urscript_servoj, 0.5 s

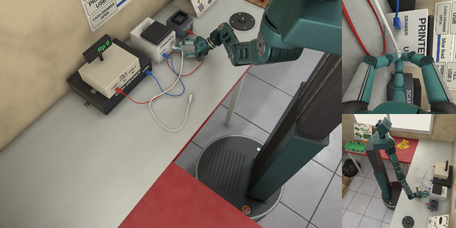R joints 64 31 42 49 -87 -61, 489 -331 847, 98 13 -16, 21 -56 80, 2, tips 0 -12 151, 10 6 150, -4 3 150. Torso joints 689. Base. Camera 163 625 1918, 19 -46 -87, -95 -32 -3
servoj([1.1094, 0.5434, 0.7349, 0.8556, -1.5164, -1.0657])
rq_move(251)
set_thumb([0.000, -0.012, 0.151])
set_index([0.010, 0.006, 0.150])
set_middle([-0.004, 0.003, 0.150])
set_torso([0.689])
set_base([0.000, 0.000, 0.0000])

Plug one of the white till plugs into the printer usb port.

servoj([1.0884, 0.5705, 0.7032, 0.8176, -1.5128, -1.0101])
rq_move(254)
set_thumb([0.001, 0.006, 0.140])
set_index([-0.008, -0.011, 0.135])
set_middle([0.003, -0.003, 0.146])
set_base([0.000, 0.000, 0.0003])
